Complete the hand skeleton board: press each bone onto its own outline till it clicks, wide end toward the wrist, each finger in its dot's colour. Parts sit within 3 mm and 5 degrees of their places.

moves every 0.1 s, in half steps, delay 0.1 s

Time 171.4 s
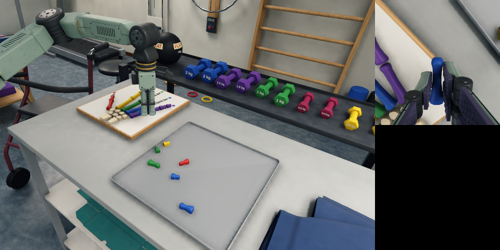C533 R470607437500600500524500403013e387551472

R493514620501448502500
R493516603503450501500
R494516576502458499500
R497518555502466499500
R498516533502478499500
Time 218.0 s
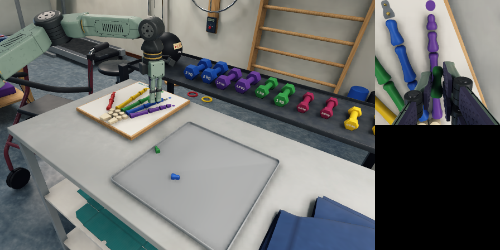C533 R473607461500600499553499415013e384553475

R488512607502462499500
R489514600502462499500
R491516588502462499500
R493516566502468499500
R495514545502476499500
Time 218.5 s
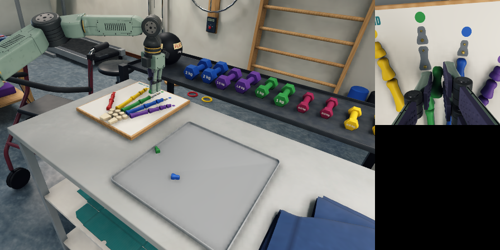C533 R470611486500600500579500438013e380555478

R498512527500484500500
R500508511500492500500
R500506504500496500500
hold
R500500500
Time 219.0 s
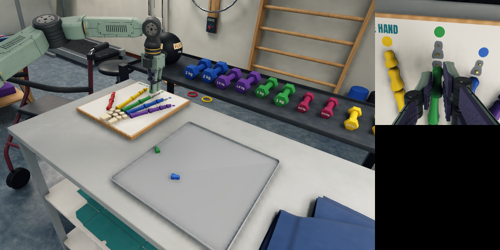C533 R469613491500600500585500447013e380557479

hold
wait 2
R500508500
R500514500
R498518501
R498516501
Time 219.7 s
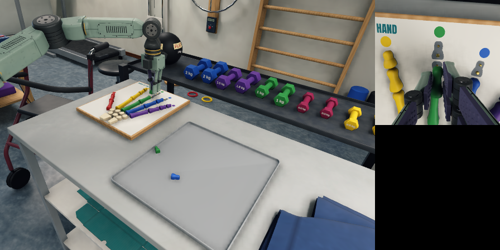C533 R469614491500600500585500447013e380558479

R500514500
R500512500
R500508500
R500506500
R500504500
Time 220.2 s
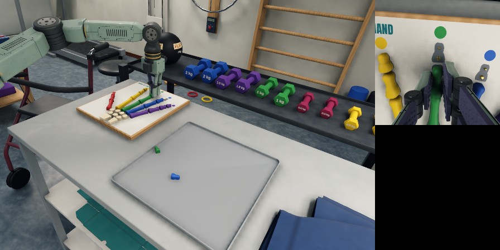C533 R469618491500600500585500447013e379559479

R500504500
R500502500
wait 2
R500510500
R500520500
R500526500
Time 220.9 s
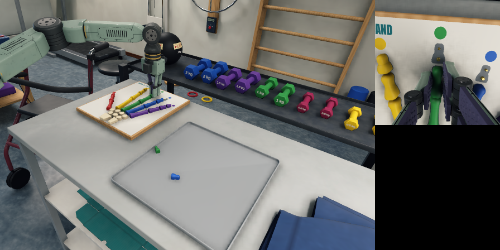C533 R469619491500600500585500447013e379559480

R500530500
hold
hold
R499518498
R499508498
R499506498
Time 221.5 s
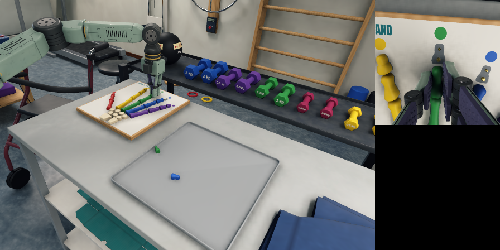C533 R469619491501600500585500447013e379560480

hold
hold
R500500500
hold
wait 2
R500500500500500500510
